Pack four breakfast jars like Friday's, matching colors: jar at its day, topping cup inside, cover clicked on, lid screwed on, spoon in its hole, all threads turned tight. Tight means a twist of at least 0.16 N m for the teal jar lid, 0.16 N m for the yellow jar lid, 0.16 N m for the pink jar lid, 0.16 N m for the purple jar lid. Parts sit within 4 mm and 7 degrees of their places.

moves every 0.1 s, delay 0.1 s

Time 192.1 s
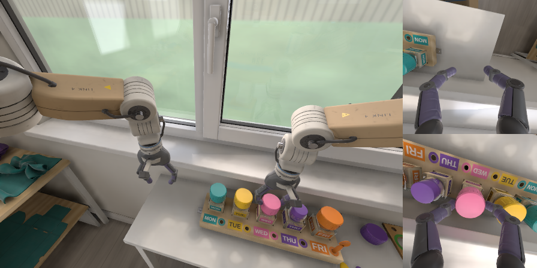C538 R559625321500600500401500513052t500466646i500534646e596528293 L467613332500600500400500503053t500535646i500465647e427524302

R500500499500559500500
R500500499500539500500
R500499499501516500500e499500500
hold
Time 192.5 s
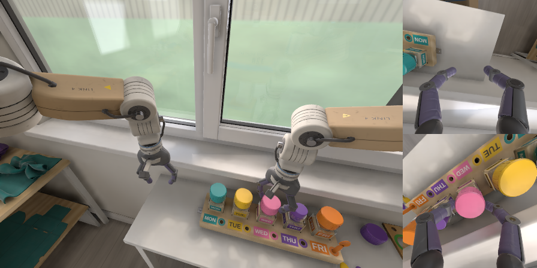C538 R559625321500600500437500578051t500466646i500534646e598533293 L467613332500600500400500503053t500535646i500465647e427524302

hold
hold
R500499499500499500500t500509499i500487498
Rt500503500i500495500
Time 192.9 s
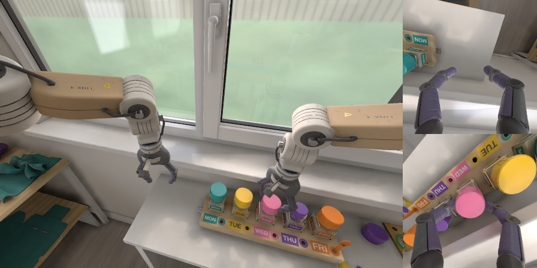C538 R559625321500600500439500580051t500466646i500534646e598531293 L467613332500600500400500503053t500535646i500465647e427524301

Rt500499500i500501500
R500499499500498500500t500497500i500503500
R500499499500482500500t500497500i500503500
R500498499500463500500
